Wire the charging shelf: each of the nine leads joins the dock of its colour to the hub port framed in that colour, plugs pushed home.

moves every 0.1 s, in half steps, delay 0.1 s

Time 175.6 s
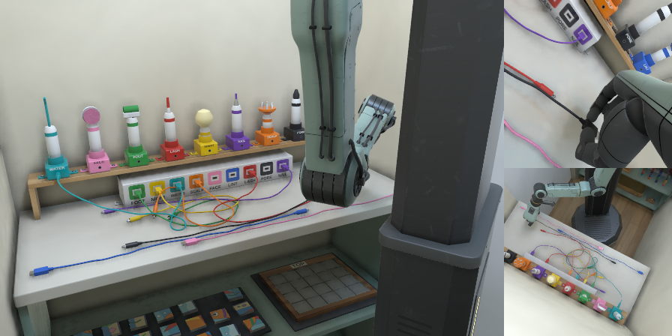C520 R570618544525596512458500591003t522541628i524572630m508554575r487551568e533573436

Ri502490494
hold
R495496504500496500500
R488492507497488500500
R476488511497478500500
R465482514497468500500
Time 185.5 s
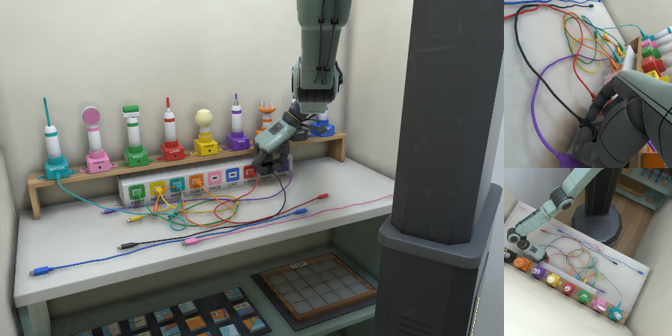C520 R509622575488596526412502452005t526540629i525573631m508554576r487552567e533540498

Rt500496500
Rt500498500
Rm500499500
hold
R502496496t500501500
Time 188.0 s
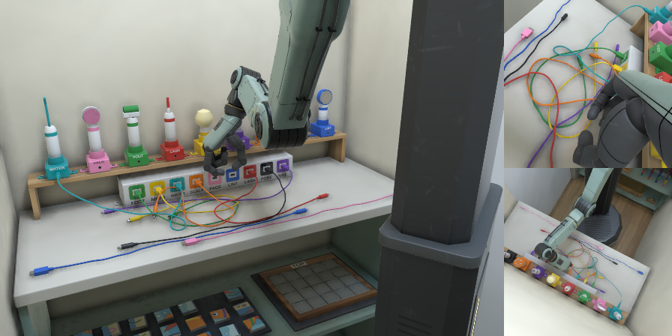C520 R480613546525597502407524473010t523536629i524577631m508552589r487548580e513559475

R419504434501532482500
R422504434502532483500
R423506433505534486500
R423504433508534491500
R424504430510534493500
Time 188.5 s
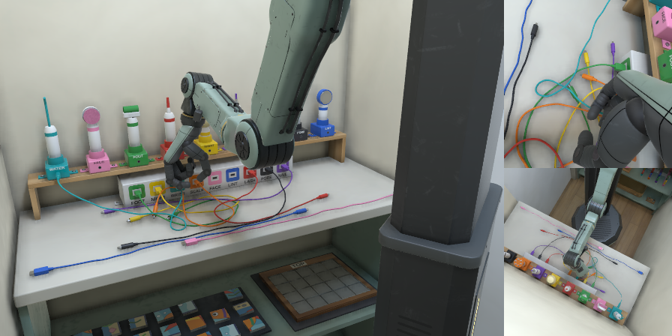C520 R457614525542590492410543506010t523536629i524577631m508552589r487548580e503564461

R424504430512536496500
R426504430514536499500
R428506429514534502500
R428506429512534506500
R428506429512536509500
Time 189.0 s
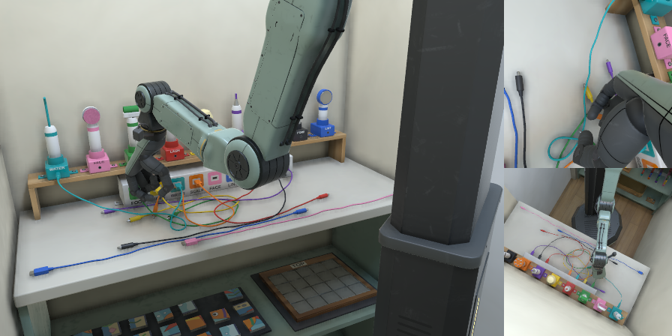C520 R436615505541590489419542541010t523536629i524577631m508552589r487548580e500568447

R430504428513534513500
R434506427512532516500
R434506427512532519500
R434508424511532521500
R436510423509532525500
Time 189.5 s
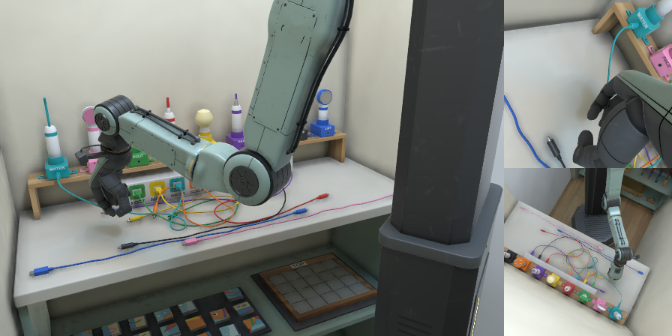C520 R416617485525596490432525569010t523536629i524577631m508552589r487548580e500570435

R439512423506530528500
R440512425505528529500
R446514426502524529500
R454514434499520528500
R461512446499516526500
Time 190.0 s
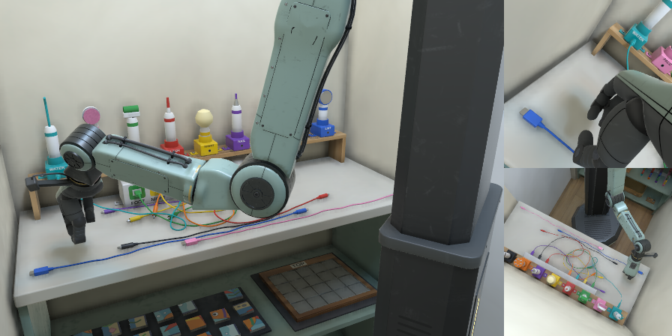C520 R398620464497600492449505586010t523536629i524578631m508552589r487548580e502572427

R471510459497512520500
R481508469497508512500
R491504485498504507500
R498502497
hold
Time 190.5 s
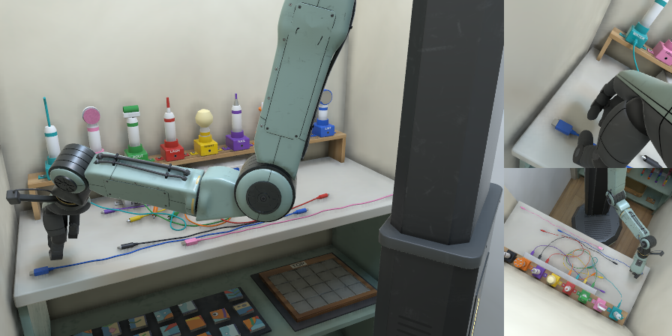C520 R391622455483598492457500590010t523536629i524578631m508552589r487548580e504572424

hold
R482516493500502500500
R466532488500504500500
R471534489
R485530494
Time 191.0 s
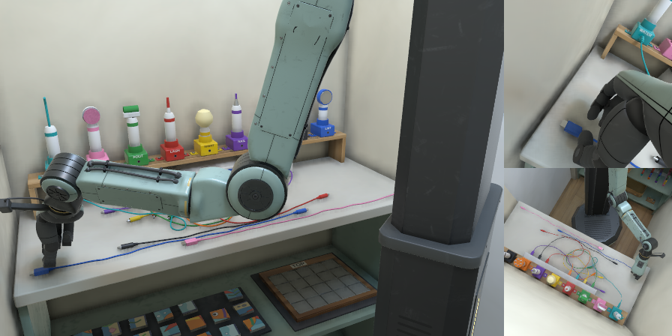C520 R387627454483598492458500591010t523536629i524578631m508552589r487548580e500571424

R496524498
R500518500
R500514500
R500510500
R500510500
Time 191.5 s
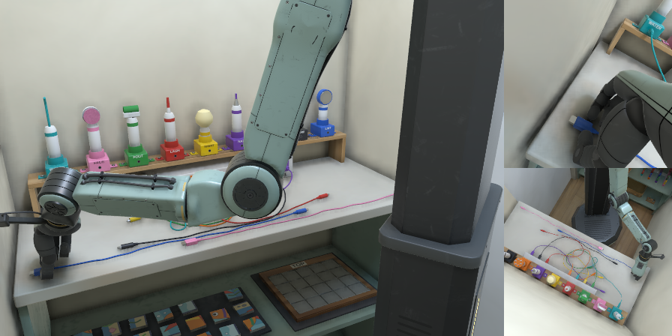C520 R386633453483598492458500591010t523536629i524578631m508552589r487548580e498571424

R500512500
Rt499499500
Ri499500500
hold
Rt499501500i499498500
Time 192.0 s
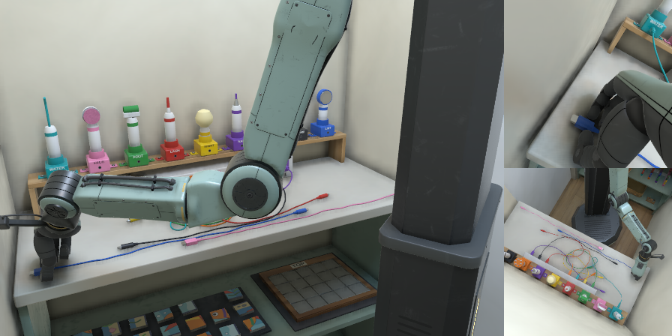C520 R385633453482598492458500591010t523536628i523577630m508552589r487548580e497571424

Rt500504501i501496501
hold
Ri501495501
Rt500502500i500495500
Rt500501499i500496498
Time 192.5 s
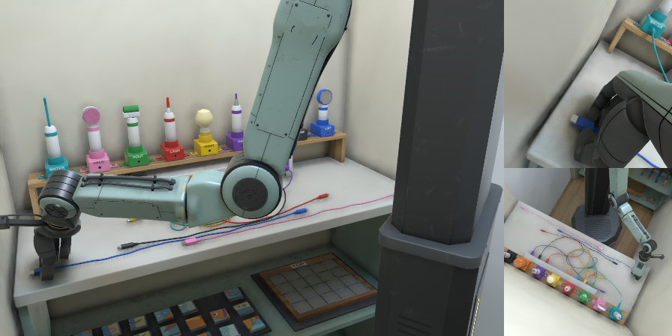C520 R386633453482598492458500591004t523539629i524573631m508552589r487548580e497571424

Rt501511494i502488493m500500497r500501497
Rt502520489i504481488m500500496r500500496
Rt503522488i505479487
R503496500t503524487i505477486m500500496r500500497
R502488499m500500496r500500497
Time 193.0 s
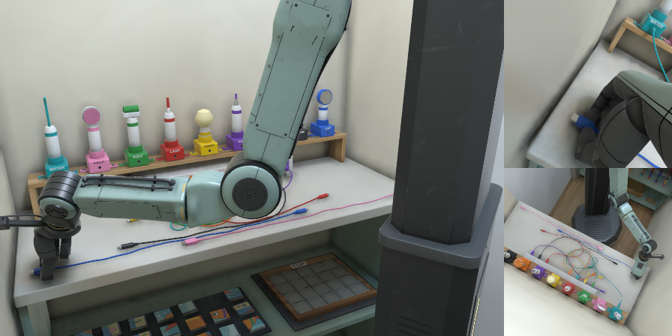C520 R386634453483598492458500591002t523541627i524570630m508552586r487548576e498571424

R500480500t502521490i504479488m500500496r500500497
R500474500t502517493i504482490m500500496r500501497
R502464499t502512495i503486492m500500496r500501497
R502454496t501509496i502489494r500501497
R501452494m500500497r500501497
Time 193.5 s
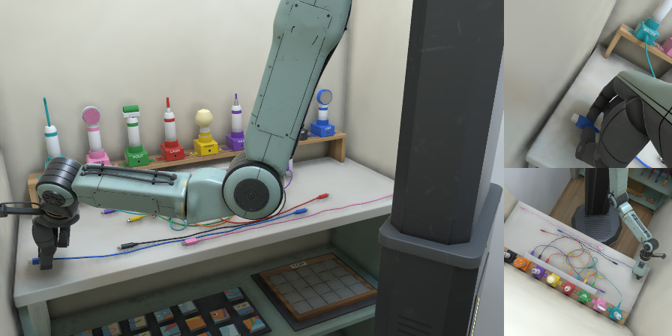C520 R386626453483598492458500591001t522541627i525571630m508553579r487549571e498571424

R502458496t502512495i502486493m500501497r500501497
R500476497t502512495i502487493
Rt502509496i502489494m500501498r500501498
R500498500m500501500
Rr500501500
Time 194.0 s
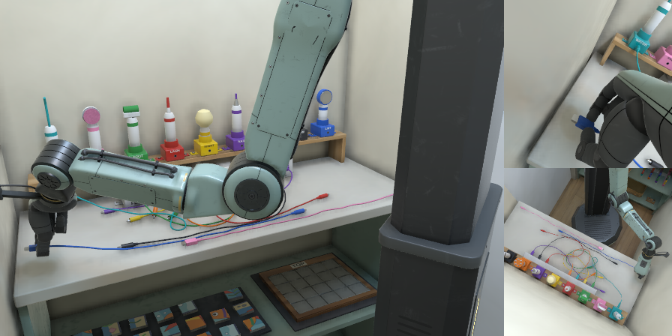C520 R386619452483598492458500591002t522541627i524571630m508554575r487551567e498571424

hold
hold
R510494513500506500500
R521488527502512499500
R534480542502518499500
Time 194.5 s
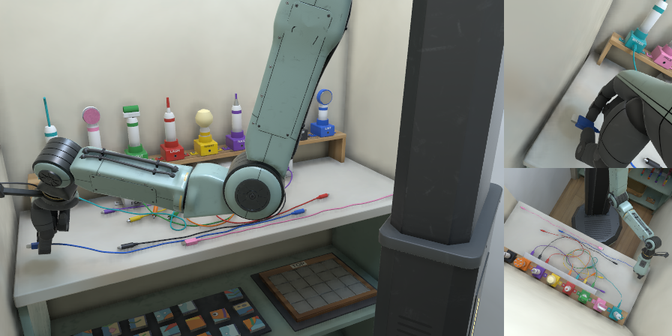C520 R387618453483598492460500592003t522541627i525570630m508554576r486552567e499571424

R546474553502524499500
R553468560502528496500t502511496i502488494
R558466566502530496500t502514495i502486492
R560466568503532498500t503516493i503483490
R561468567503532498500t503518491i503481488
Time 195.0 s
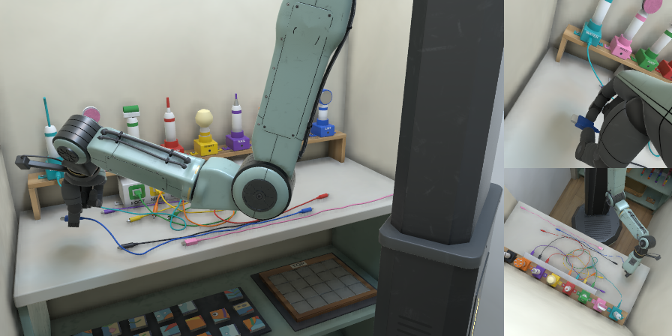C520 R402610470483599498485499599003t522541628i524570630m508554576r486552567e503572425

R564470567503534498500t504521490i505479487
R565474568503534498500t504523488i505477485
R567478567500534497500
R568482569500536497500
R568486569502536496500
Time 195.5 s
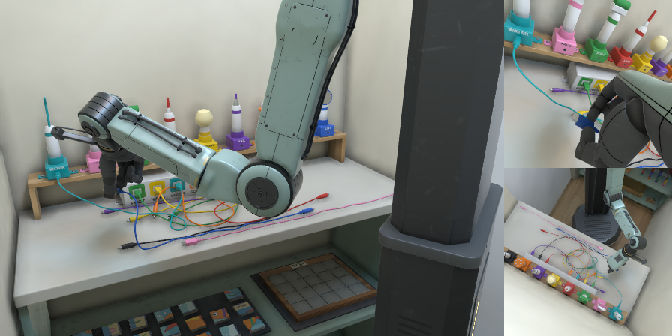C520 R418603487484599504513498599002t523541627i524571630m508554576r486552567e505572428

R570490568502536496500
R571494566500536497500
R573496565500534497500
R573500565502536496500
R573506565502536493500
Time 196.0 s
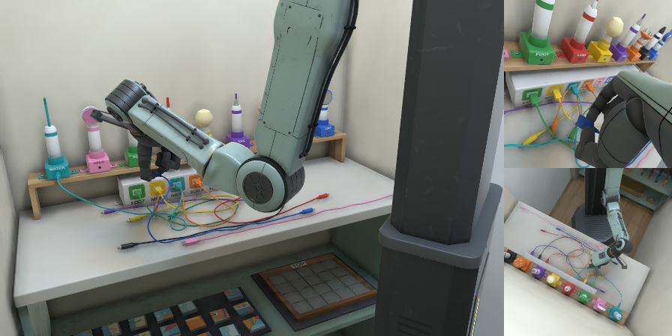C520 R440600508489599509549498587002t523541627i525571631m508554576r486552567e506572432

R571510564501534494500
R571512564501534494500
R573516562500532493500
R572520561500532493500
R572526561500530493500
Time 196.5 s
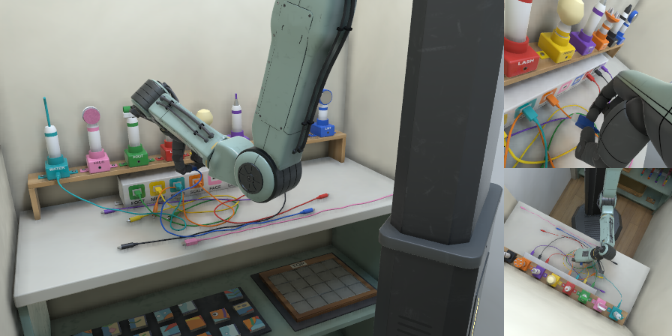C520 R458603524496599511572495570002t523541627i525571631m508554576r486552567e505571439

R571532559500528493500
R568538556500526493500
R569544553499522496500
R565548551498520497500
R557550552499518498500
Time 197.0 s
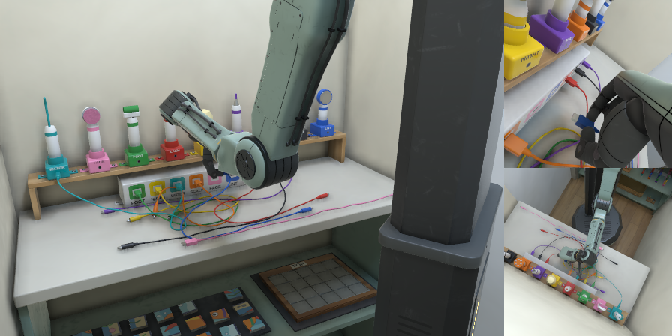C520 R480614541504600508588492547002t523541627i525571631m508554576r486552567e504569448

R540544552499512498500
R521534550499508498500
R500516543
R490504530
R492500516
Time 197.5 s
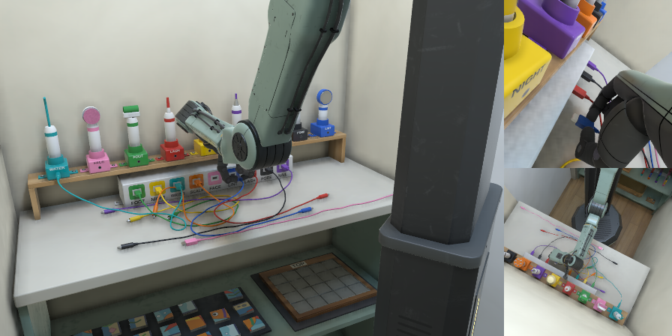C520 R487623554506600506592492539002t523541627i525571631m508554576r486552567e502564460

Rt503518492i504480487m500500499r500500499
R500498500501500502500t502514494i503483489m500500498r500501498
Rt502510496i503487492
Rt502508497i501488493
Rm500500501r500500501
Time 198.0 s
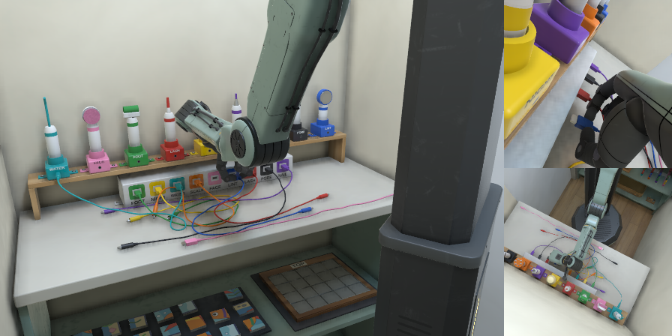C520 R487623555505600507592492539002t523541628i527570630m508554574r486552566e501563462

hold
hold
R495502506
R491502512
R491500512
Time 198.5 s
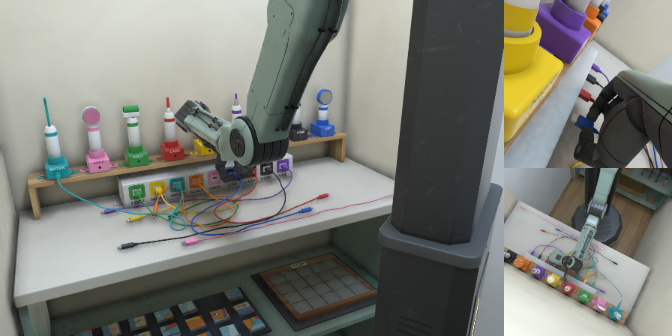C520 R486623556505600507592492539003t523540628i524570630m508554575r486553567e501563462

R496500508
R499500506
R501500504501502502500
R498498504
R495498504t501512495m500500501r500499501
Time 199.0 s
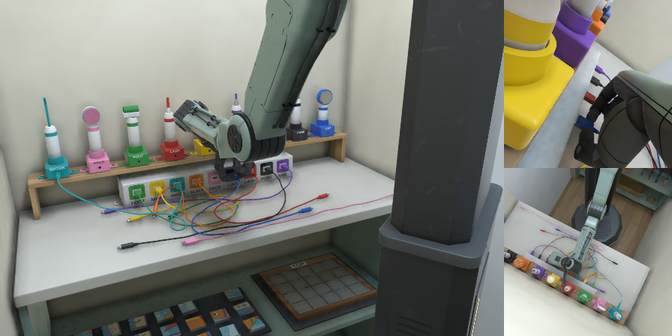C520 R485623558505600507592493539003t523540628i524570630m508554575r486553567e500561464

R495500504t502514494i503486492
R498500507t502517492i504484490
Rt502519491i504481488
R496498508t503521489i505479486
Rt504524487i505477484
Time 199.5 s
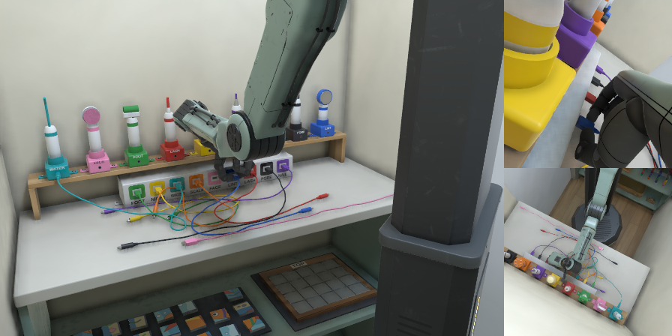C520 R485623558505600507592493538003t522540628i524570630m508554576r486552568e499561465

Ri505477485
hold
Rt504522488i505477484
hold
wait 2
R496500505
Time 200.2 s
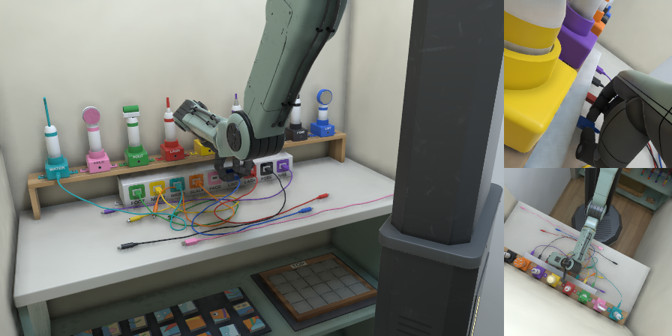C520 R485623559505600507592493538002t522541628i524570630m508554576r486552568e499561465

R496500505498498501500
R498500507496498508500
R499500508494500512500
hold
R496498508502500499500
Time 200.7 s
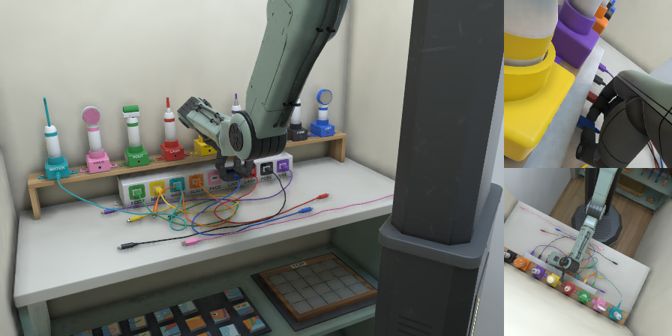C520 R485624559500600504592499539002t521541627i524570630m508554576r486552568e500561466

R492500506507500487500
R489500506510500480500
R489498506506500485500
R492498509500498497500
R495498509498498507500
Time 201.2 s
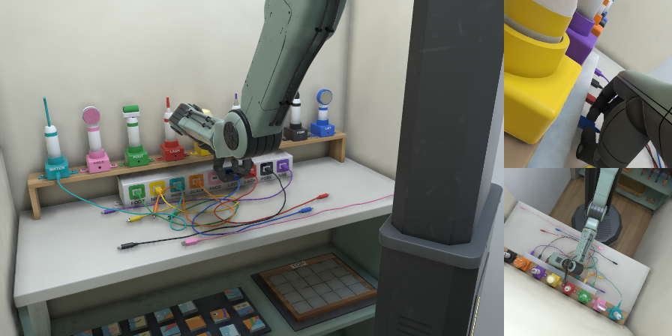C520 R485624559510599509592487538002t521542627i524571630m508554576r486552568e498560466

R496498511496498511500
R495498509
hold
hold
hold
hold
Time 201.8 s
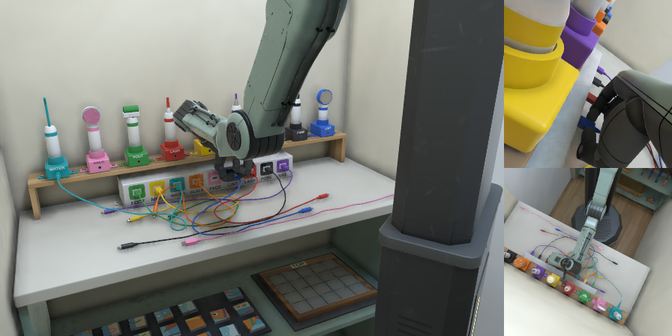C520 R485624559505600507592493539002t521542627i524571630m508554576r486552568e499561466

R492500509503500498500
R490502507504500492500
R489502509506500485500
R488500507508500481500t506521490
R489500509505498491500
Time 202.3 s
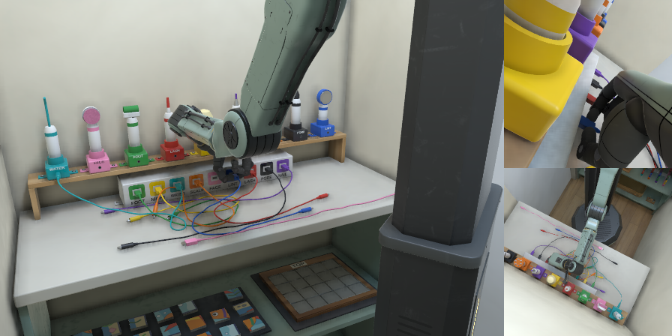C520 R485624559513599511591484537002t521542627i524571630m508554576r486552568e497560466

R492500509500498503500
R495498509493498513500
R497498512489498521500
R500500513486500528500
R500500513488500530500
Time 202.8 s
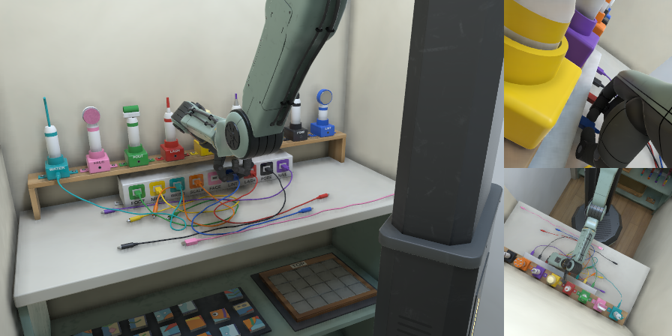C520 R485624559504600507592494538002t522541628i524570630m508554576r486552568e498560466

R499500511492498516500
R496498511500498500500
R492498509506500488500t505524487
R490500510508500481500
R490500510506500488500
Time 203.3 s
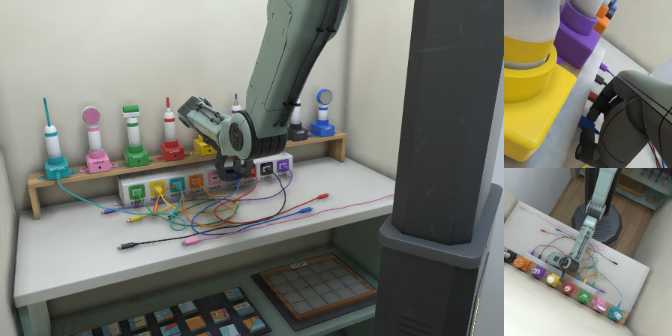C520 R484624559499600505592499539003t522540628i524570630m508554576r486552568e500561466

hold
hold
hold
R495498509
hold
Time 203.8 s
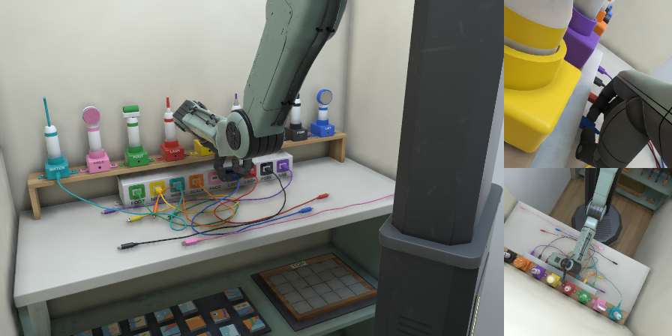C520 R484624559504600507592493538002t522541628i524571630m508554576r486552568e499560466

hold
R494498512497502502500
R494498515495506504500
R492498516501512504500
R488498517505514504500
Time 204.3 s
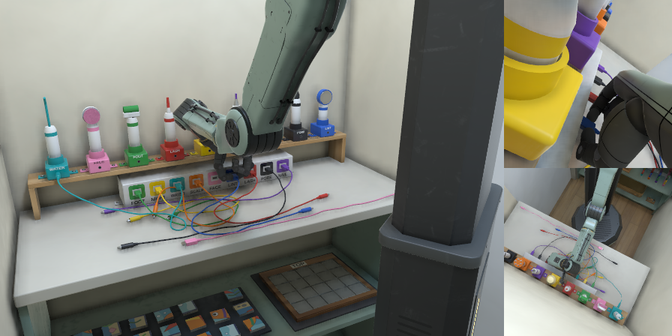C520 R484624559503600505594495535002t521541628i524571630m508554576r486552568e498559468

R490498520504508502500t505523487i505477485
R491498522
R491498522
R489498519
hold
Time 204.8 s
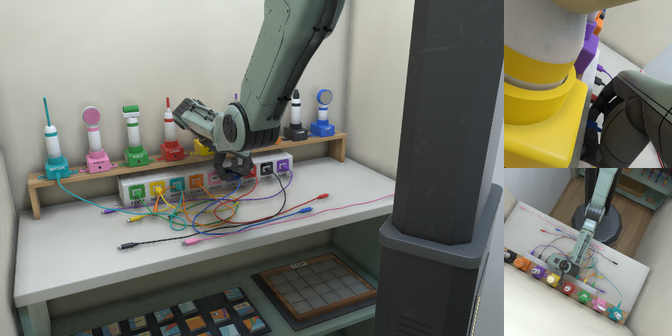C520 R484624561503600508595495529001t518542627i524570630m508554576r486552568e497558470

hold
R493498508t506516492i503482490
R494498502t502506497i501493497
R495498504t499500500i499500500
Rt499499500
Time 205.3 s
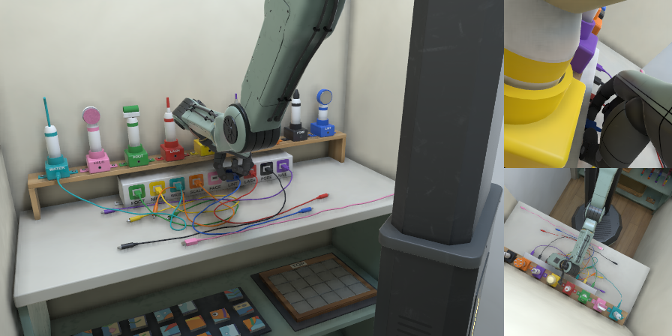C520 R484624561502600508595495529002t518542627i526571631m508554576r486552568e497558469

Ri499500499
Rt501499499
Rt501497500i500501499
Rt501495499i500503499
Rt500497500
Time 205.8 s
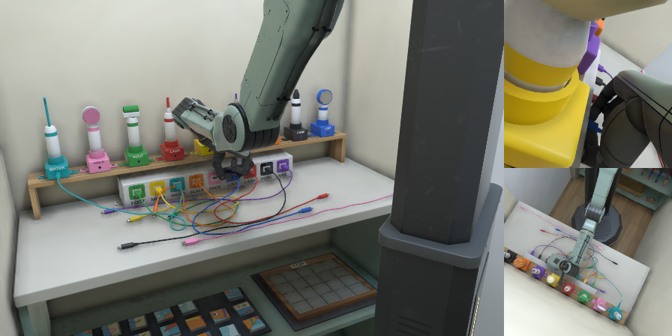C520 R483624562502600508595495530006t517539627i524574630m508554576r486552568e497558470

Rt500499500
Rt502500501m500499505r500498504
R500498497t503500501m500498509r500497507
R505494491t504499501i500501501m500498509r500497508
R508492484m500500507r500499507
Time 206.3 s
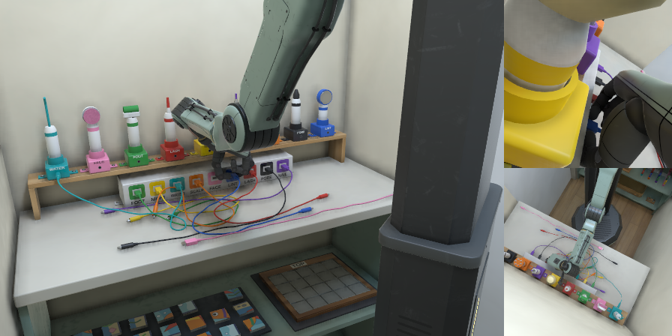C520 R483623561502600508595495530009t520537628i524576630m508553583r487549573e497558470

R512492476t502499501m500500505r500500505
R512492470
R514494472
R512496476r500500501
R506498485
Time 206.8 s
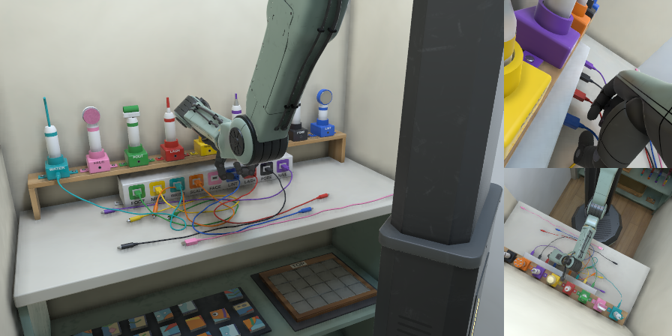C520 R487621554502600508595495530010t522536629i524577631m508552589r487548579e501562463

Rm500500501
hold
hold
R504484495
R503464488
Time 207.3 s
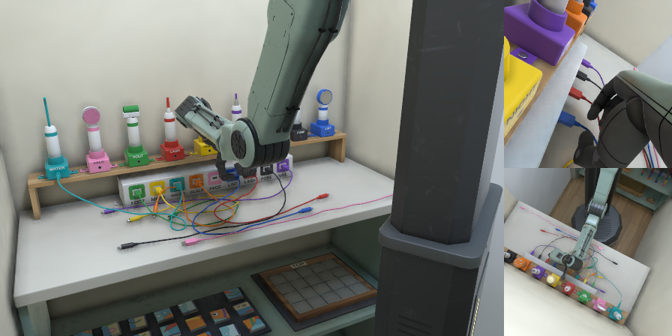C520 R487621553502600508595495530010t522535629i524577631m508552590r487548580e501563461

R492446476498492501500
R478436464496482501500
R459436450496474501500
R446438443497466502500
R438440439497458502500
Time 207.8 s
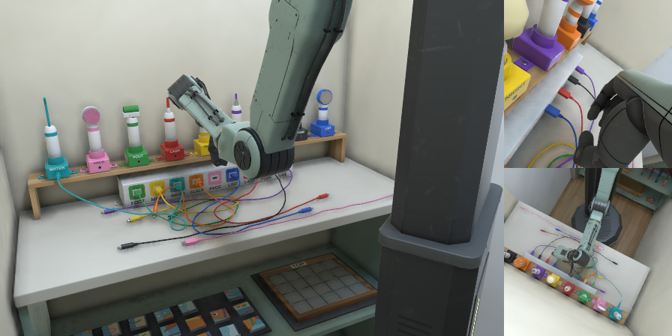C520 R481605543500600506590497545010t522536629i524577631m508552590r487548580e503567454

R436444436496454501500
R436448436496450501500
R434448434498448501500
R434448434501446502500
R433450433501444502500
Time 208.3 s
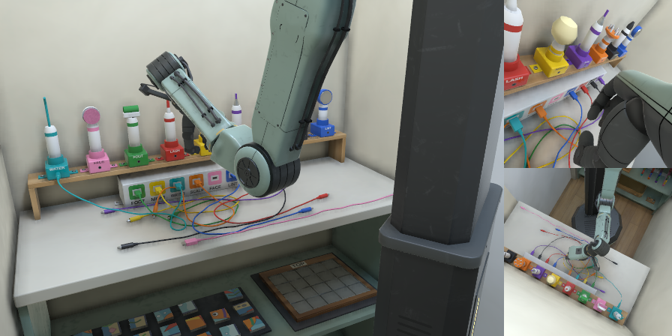C520 R463589525497600504560499580010t522536629i524577631m508552590r487548580e504570443

R433452433503444500500
R435452432506442498500
R436452430508442497500
R436452430509442498500
R439452431512442499500
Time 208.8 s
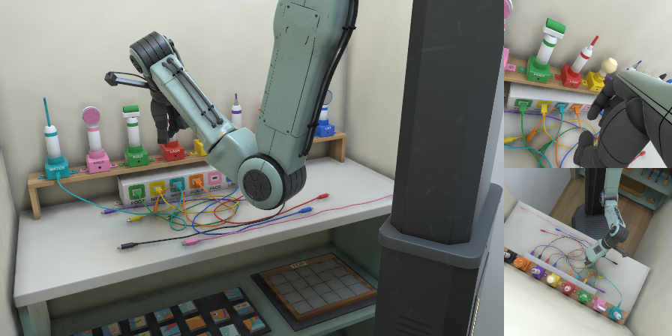C520 R445575507496600508510492599010t522536629i524577631m508552590r487548580e506572434

R443454433512444499500
R449460441512452499500
R457466450511460501500
R468474462508470501500
R479482473506478501500
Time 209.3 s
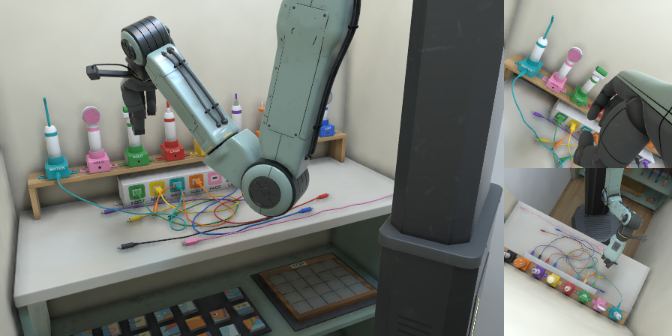C520 R432565492493598517468482593010t522536629i524577631m508552590r487548580e508573429

R489492486503488500500
hold
R498500501
hold
hold
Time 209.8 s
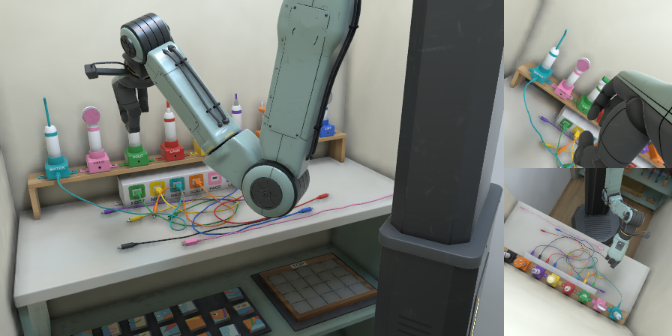C520 R430562488491598519459479589010t522536629i524577631m508552590r487548580e508573429

hold
R500502500
R500512500e500512500
R500526500e500528500
R500538500e502538499
R500546500e508542497
R500548500e506542498
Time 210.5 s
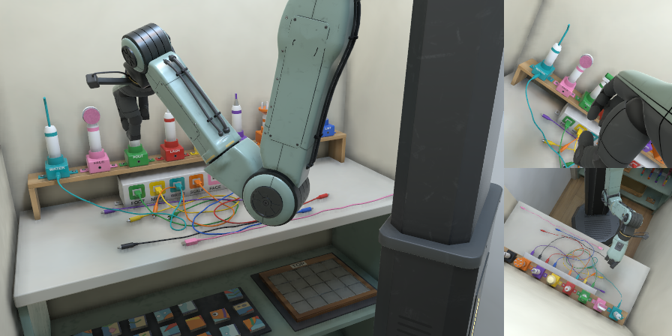C520 R429568488491598519459479589010t522536629i524577631m508552590r487548580e508578428

R500544500e503542498
R500540500e502540499
R500538500e502540499
R500536500e498540501
R500538500e500540500
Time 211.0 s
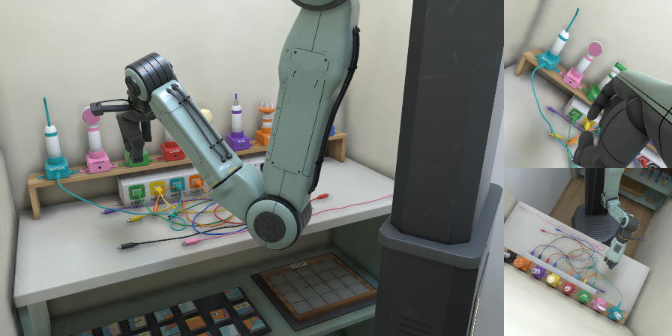C520 R429581488491598519459479589010t522536629i524577631m508552590r487548580e509589428

R500538500e500540500
R500540500e500540500
R500538500e498540501
R500538500e498540501
R500536500e498540501
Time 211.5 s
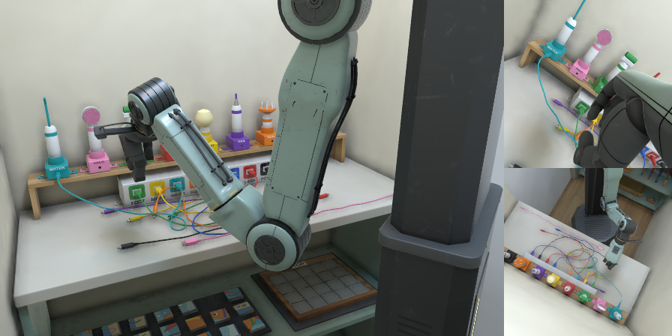C520 R430592488491598519459479589010t522536629i524577631m508552590r487548580e509600428

R500528500e492538503
R500514500e491526504
hold
hold
hold
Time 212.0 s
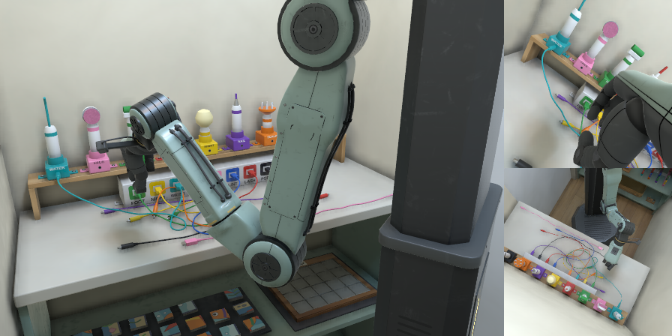C520 R429597488491598519459479589010t522536629i524577631m508552590r487548580e507608429

hold
hold
B496500500
B485500500
B471500500
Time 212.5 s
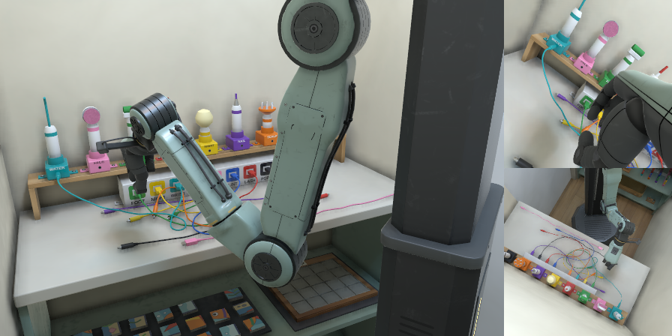C520 R430598488491598519459479589010t522536629i524577631m508552590r487548580e508608428

B463500500
B463500500
B471500500
B486500499
R491506504
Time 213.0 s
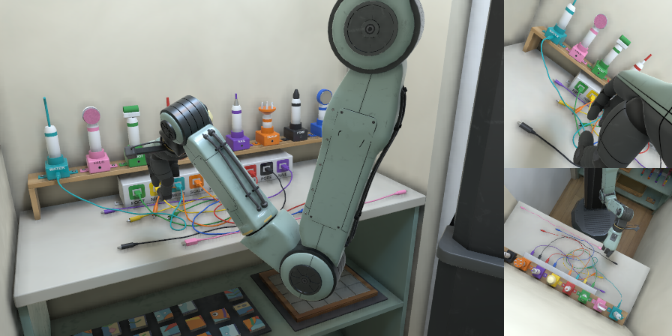C520 R445597478490598519459479589010t522536629i524577631m508552590r487548580e523608419

hold
hold
hold
hold
hold
